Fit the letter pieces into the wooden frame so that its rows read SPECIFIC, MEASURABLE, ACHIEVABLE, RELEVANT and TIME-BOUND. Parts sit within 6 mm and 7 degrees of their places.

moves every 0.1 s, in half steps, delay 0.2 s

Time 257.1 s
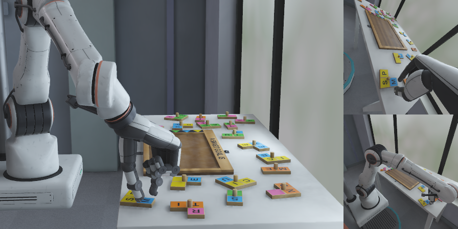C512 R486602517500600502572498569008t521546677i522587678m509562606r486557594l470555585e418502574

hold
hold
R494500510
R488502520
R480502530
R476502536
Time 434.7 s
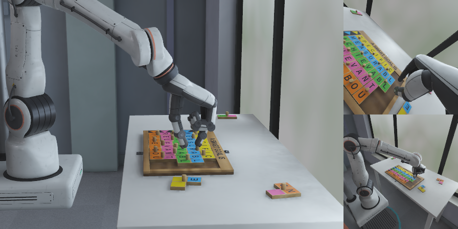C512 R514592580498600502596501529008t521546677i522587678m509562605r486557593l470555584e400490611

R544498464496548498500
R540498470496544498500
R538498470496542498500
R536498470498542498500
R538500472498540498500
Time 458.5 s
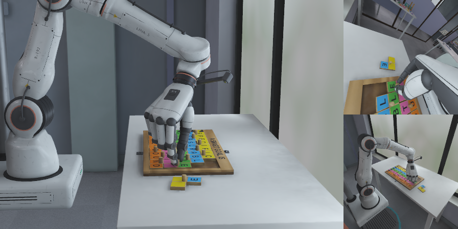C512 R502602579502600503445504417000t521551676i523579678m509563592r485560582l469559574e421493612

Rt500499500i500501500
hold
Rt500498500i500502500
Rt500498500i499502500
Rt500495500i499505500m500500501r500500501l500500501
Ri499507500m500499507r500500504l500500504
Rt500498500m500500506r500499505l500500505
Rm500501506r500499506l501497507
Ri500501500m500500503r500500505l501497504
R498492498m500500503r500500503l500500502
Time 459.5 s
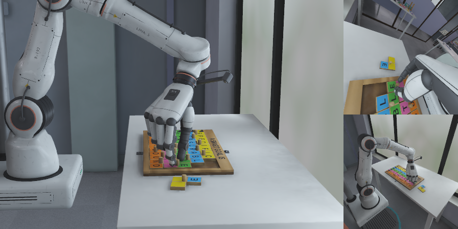C512 R502602579502600503445504417009t521545677i522586678m509563597r486559585l469558577e421493612

R498482498m500500503r500500503l501500503
R498468500m500500503
R500460498m499500503r500499502l501500502
R502458484r500499502l500499501
R504466468498502502500m500499502
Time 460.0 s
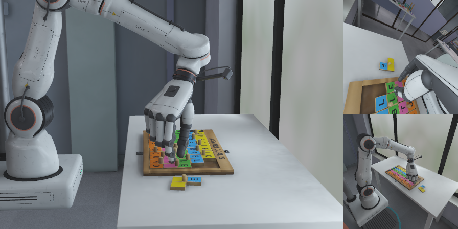C512 R502599579502600503445504417009t521545677i522587678m509563602r486559592l470556584e419493612

R510480442r500499501
R514498416496504502500m500499502l501500500
R516512410496504502500
R514520424496504502500
R508522448
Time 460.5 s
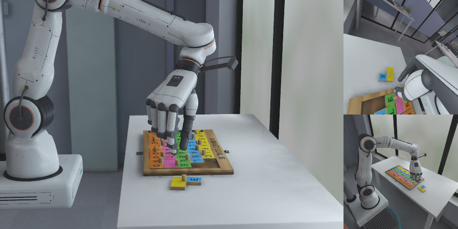C512 R504592566501600502443502418008t521545677i522587678m509562605r486557593l469555585e421494609

R504520472496502500500
R500514490
R500508498
hold
hold
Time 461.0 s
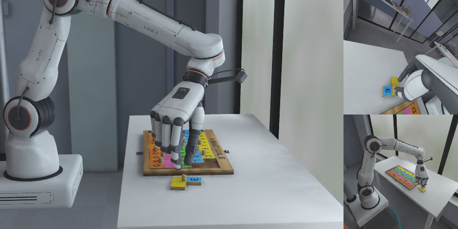C512 R506597554499600500441500419008t521545677i522587678m509562606r486557594l470555585e428496605

hold
R498508502
R500516502500500498500
R500522500
R500524500
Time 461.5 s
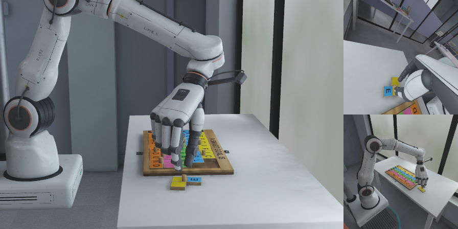C512 R506598554499600500441500419008t521545677i522587678m509562606r486557594l470555585e428496606

R498520500
R498512500t500503500i500497500
R498504500t500505500i500495500
Ri500495500
Rt500505500i500494500
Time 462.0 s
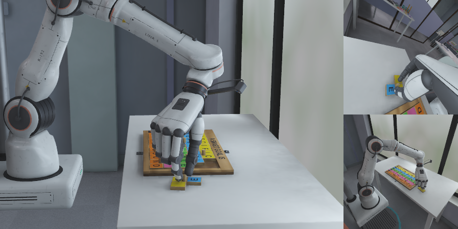C512 R507604554500600500441500419008t521546677i522587678m509562606r486557594l470555585e430497605

Rt500504500i501495500
Rt500504500i501494500
Rt500502499i500497499m500500499
Rt501506498i501494497m500500496r500501497l500501497
Ri501494497m500499495r500500496l501500496
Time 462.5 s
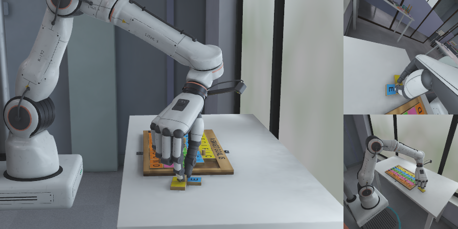C512 R507604554500600500441500419000t521551677i523580679m509562606r486557594l470555585e430497605

R498488500t501508498i501493498m500500495r500500496l501501496
R498474500m500500495r500500496l501501496
R498460502498498500500m500500496r500500496
R500454502500494500500i501492498m500500496r500501496l500501497
R502454506500484500500m500500496r500501496l500501497
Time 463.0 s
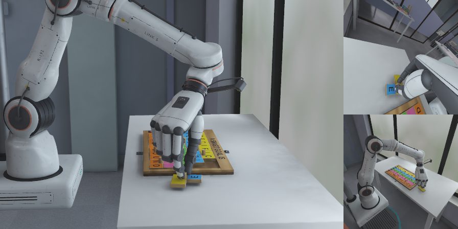C512 R507602554500600500441500419000t522552677i523580678m509562600r486557589l470556580e429496605

R504462508500472500500
R506476514500456500500m500500496r500501497l500501497
R508490518500442498500
R510496522498434498500i501493498m500501497r499502498
R510498522498430498500
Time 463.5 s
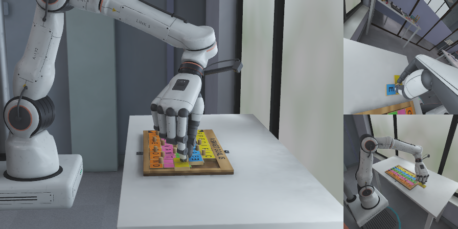C512 R508592556500600500460500408000t522552677i523579679m509562594r486558583l469558576e420493608

R510498522500430498500
R510498522500428498500
R512498522500428498500
R512498522500430498500
R510498522500432498500
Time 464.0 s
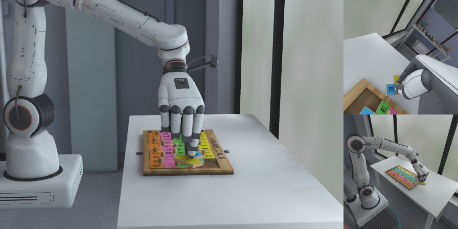C512 R511591562500600500525500403000t522552677i523579679m509563592r485560582l469559574e403490611

R508498520502436496500
R508498516502444496500
R508498512502454496500
R508500512502458498500
R508498512502458498500
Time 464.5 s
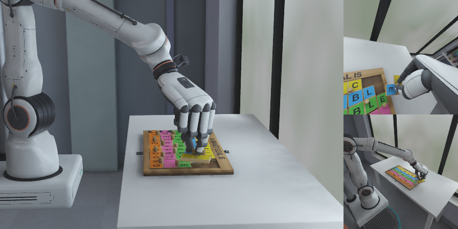C512 R514591567500600500576500435000t522552677i523579679m509563591r485560582l469559574e393490614

R506498512500458498500
R506498512500460498500
R508500512502460498500
R508500512504460500500
R508500512502456500500
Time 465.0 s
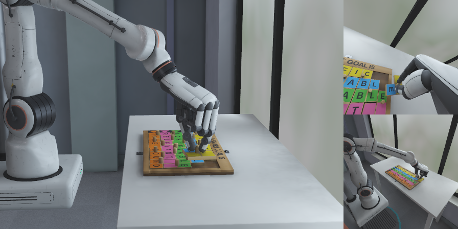C512 R516591571500600499595500470000t522552677i523579679m509563591r485560582l469559574e394490614

R508498514502454498500
R510498516502448498500
R512498518502442500500
R512500520502436500500
R512500522504430500500
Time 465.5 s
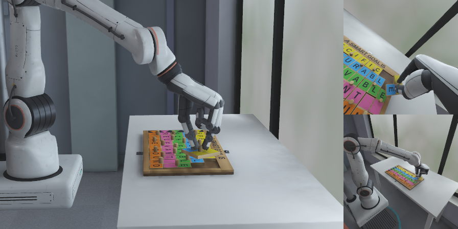C512 R518591575500600499599500513000t522552677i523579679m509563591r485560582l469559574e400490611

R512500522504428502500
R514502522502430502500
R512506520502436502500
R510512516504448502500
R506518512504460502500
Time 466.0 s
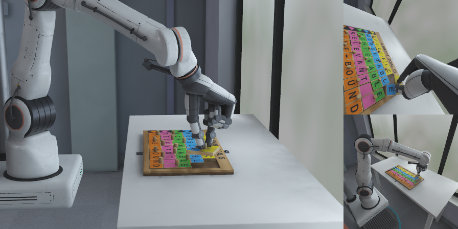C512 R522591580500600499571501570000t522552677i523579679m509563591r485560582l469559574e416493602

R502522508502478502500
R500522504502490502500
R500518502
R500514500
R498508500
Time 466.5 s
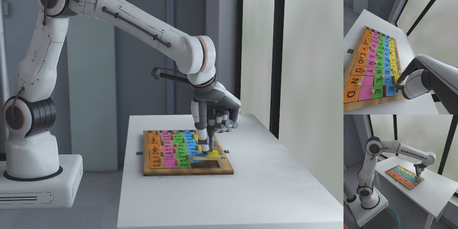C512 R524596583499600500546501589000t522552677i523579679m509563591r485560582l469559574e427497597

R498504500
hold
hold
hold
R498498500500500498500
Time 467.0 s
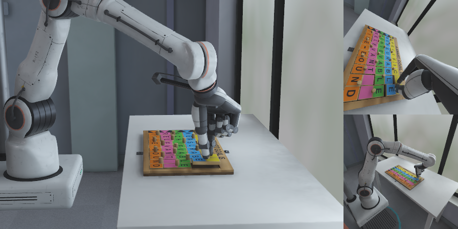C512 R524599583499600500545500589000t522552677i523579679m509563591r485560582l469559574e428498596

R498502500502500496500
R498504500504500496500
R498506500
R498506500
hold
hold
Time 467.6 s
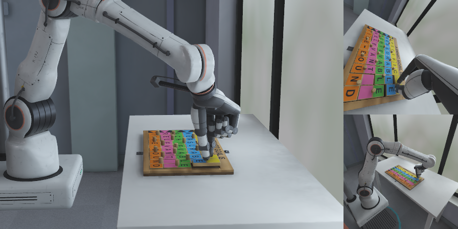C512 R524600583501600502545498589000t522552677i523579679m509563591r485560582l469559574e428498596

R496498502
R494500502
R496502500
R498504500
R500506500
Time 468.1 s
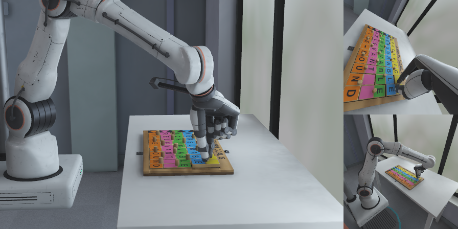C512 R523601584501600502545498589000t522552677i523579679m509563591r485560582l469559574e428498596

R500504500
R498502500
R498500500500500498500
hold
hold
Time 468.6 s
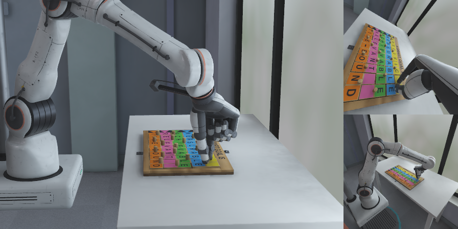C512 R523602584501600502545498589000t522552677i523579679m509563591r485560582l469559574e428498595

hold
Rt501504499i501496499
Rt500501500i500499500
Rt500499500i500501500
Rt500498500i500501500
Rt500498500i500502500
Rt500498500i499503500
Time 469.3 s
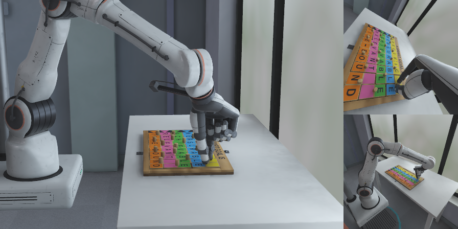C512 R523602584502600502545497589000t522551677i523580679m509563591r485560582l469559574e428498595

Rt500494499i499508499m500500503r500499503l500499502
Rt500496499i499507499r501497505
Rt500498500i499505500m500496507r501496506l501496505
Rm500497507r500497505l501497505
R498496500m500500504r500500503l501498505
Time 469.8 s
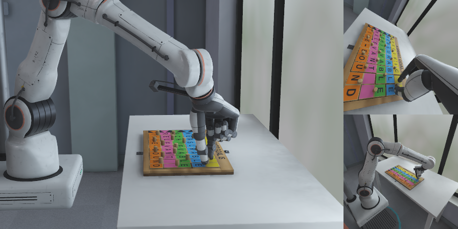C512 R523602584501600502545497589009t521545676i522586678m509563594r486559584l469558576e428498595

R498488500i500499499m500500503r500500503
R498474500m500500503r500500503l501500503
R498458500m500500503r500500503
R496442498m499500503l501500502
R488432492500502500500m499501503r499501502l500501502
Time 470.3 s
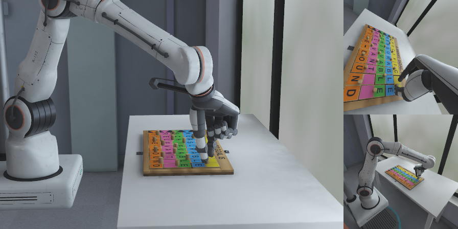C512 R523600583502600502545497589008t521545677i522587678m509560601r486556591l470555582e427497596

R476426482500508502500i501500501
R458422464500514502500
R440422446500520502500i501499500m499501501
R426430434500526502500
R418438426500530502500
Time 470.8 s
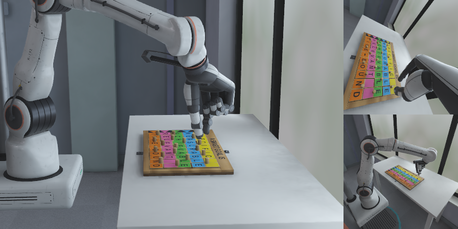C512 R518581579502600502551498586008t521545677i523588679m508561605r485557594l470555585e419494599

R414448422498530502500
R414462422498530504500
R414478422498530504500
R422494426498528504500
R438500442498522504500
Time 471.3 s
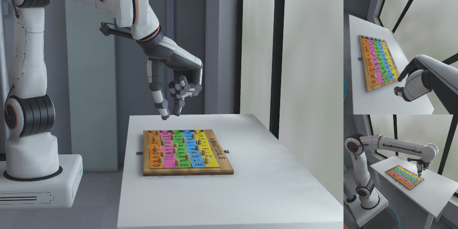C512 R497566559503600501572497570008t521545677i523587678m508562605r485557594l470555585e403491605

R452502456498516504500
R472502476498510504500
R488502490
R496500498m499500500
R500500500500500502500
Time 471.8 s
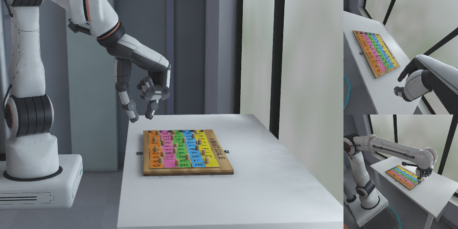C512 R482565545501600500584499555008t521545677i523587678m508562605r485557594l470555585e399490608

R500500500
hold
Ri501500500
hold
Rm499500500
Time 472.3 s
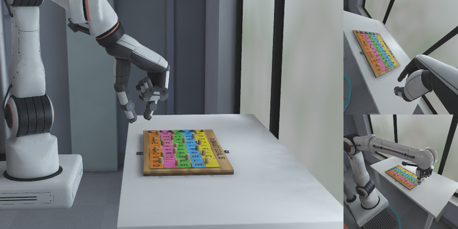C512 R481565545500600500584500554008t521545677i524587678m507562605r485557594l470555585e399490608

Ri501501500
Ri500501500
hold
hold
hold
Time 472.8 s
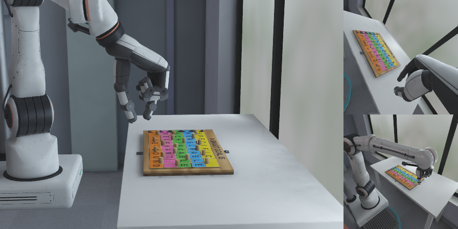C512 R481565545500600500584500554008t521545677i525586678m506562606r485557594l470555585e399490608

Ri500501500m499500500
hold
hold
Ri501501501
Rm499500500
Ri501501500
hold
Rm499499500
Ri500501500
Rm499499499
Rm499500499
Ri501501501m498500499
hold
Ri501501500
Rm499500500
Ri501501500m498500500
hold
Rr501500500
Ri500501500
hold
hold
hold
hold
hold
hold
hold
hold
Rr499500500
hold
hold
hold
hold
hold
Rr501500500
hold
hold
hold
hold
hold
hold
hold
hold
hold
hold
hold
Rr499500500
hold
hold
hold
hold
Rr501500500
hold
hold
hold
hold
hold
hold
hold
hold
hold
hold
hold
hold
hold
hold
Rr499500500
hold
hold
hold
hold
Rr501500500
hold
hold
hold
hold
hold
hold
hold
hold
hold
hold
hold
hold
hold
hold
hold
hold
hold
hold
hold
hold
Rr499500500
hold
hold
hold
hold
Rr501500500
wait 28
Rr499500500
hold
hold
hold
Rr501500500
done
